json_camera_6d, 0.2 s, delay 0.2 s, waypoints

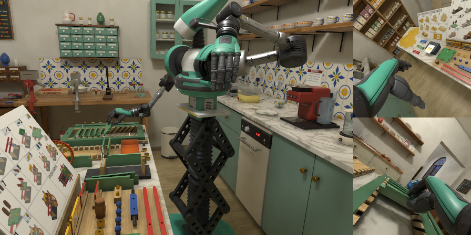R -389 35 1486, -69 72 7, -70 -64 -31, 2, tips 15 37 124, 24 54 126, 6 55 125, -10 43 56, -22 41 51. L 114 -95 710, -3 97 25, 21 -24 95, 96, tips 15 12 123, 21 -106 124, 4 -106 125, -13 -107 122, -28 -104 102. Base. Camera 1366, 2 -97 -25
{"right": {"position": [-0.389, 0.035, 1.486], "rotation": [0.178, 0.264, -0.948, -0.703, -0.640, -0.310], "gripper": 0.002, "thumb": [0.015, 0.037, 0.124], "index": [0.024, 0.054, 0.126], "middle": [0.006, 0.055, 0.125], "ring": [-0.010, 0.043, 0.056], "little": [-0.022, 0.041, 0.051]}, "left": {"position": [0.114, -0.095, 0.710], "rotation": [-0.977, -0.079, 0.196, 0.210, -0.240, 0.948], "gripper": 0.096, "thumb": [0.015, 0.012, 0.123], "index": [0.021, -0.106, 0.124], "middle": [0.004, -0.106, 0.125], "ring": [-0.013, -0.107, 0.122], "little": [-0.028, -0.104, 0.102]}, "base": [0.000, 0.000, 0.000]}

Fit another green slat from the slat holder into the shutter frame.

{"right": {"position": [-0.391, 0.047, 1.481], "rotation": [0.155, 0.303, -0.940, -0.698, -0.640, -0.321], "gripper": 0.000, "thumb": [0.017, 0.050, 0.120], "index": [0.022, 0.046, 0.123], "middle": [0.005, 0.048, 0.122], "ring": [-0.010, 0.043, 0.056], "little": [-0.021, 0.040, 0.053]}, "left": {"position": [0.114, -0.095, 0.710], "rotation": [-0.978, -0.077, 0.196, 0.209, -0.250, 0.945], "gripper": 0.096, "thumb": [0.015, 0.012, 0.123], "index": [0.021, -0.106, 0.124], "middle": [0.004, -0.106, 0.125], "ring": [-0.013, -0.107, 0.122], "little": [-0.028, -0.104, 0.102]}, "base": [0.000, 0.000, 0.000]}
